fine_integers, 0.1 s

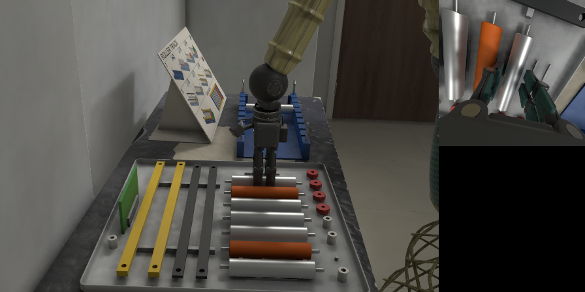R 598 -26 800, 0 0 -100, -5 -100 0, 42. Base. Camera 720 989 1335, -1 -91 -41, -100 1 1
59822,-2638,79985,31395,-809,-14,4226,0,0,0

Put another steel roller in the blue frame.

59837,-2649,79266,31399,-814,22,4227,-5,0,-1
